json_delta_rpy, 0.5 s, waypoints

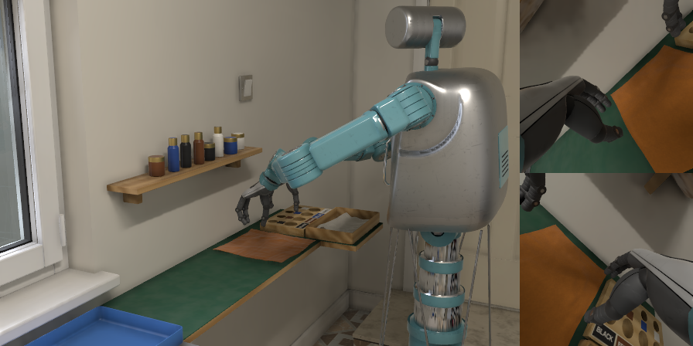R 536 -44 118, -1 0 -100, 100 0 -1, 79, tips 16 0 124, 21 92 125, 4 97 125. L 538 153 119, 0 0 -100, -100 4 0, 43, tips 15 -18 125, 21 -76 126, 4 -76 126. Base. Camera -365 1806 678, 46 -86 -21, -88 -47 -1

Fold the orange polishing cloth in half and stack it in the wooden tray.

{"right": {"position": {"x": 20.1, "y": -7.9, "z": -71.5}, "rotation": {"roll": 0.3, "pitch": -0.3, "yaw": -1.3}, "grip": 0.73, "thumb": {"thumb_x": -0.6, "thumb_y": 3.9, "thumb_z": 0.0}, "index": {"index_x": 0.0, "index_y": -3.0, "index_z": 0.0}, "middle": {"middle_x": 0.0, "middle_y": -7.7, "middle_z": 0.0}}, "left": {"position": {"x": 22.6, "y": -8.6, "z": -71.0}, "rotation": {"roll": 0.0, "pitch": 0.0, "yaw": 0.7}, "grip": 0.73, "thumb": {"thumb_x": 0.0, "thumb_y": 13.6, "thumb_z": -0.2}, "index": {"index_x": 0.0, "index_y": -13.2, "index_z": -0.1}, "middle": {"middle_x": 0.0, "middle_y": -13.0, "middle_z": 0.0}}, "base": {"forward": -0.1, "left": -0.2, "turn_left": 0.0}}
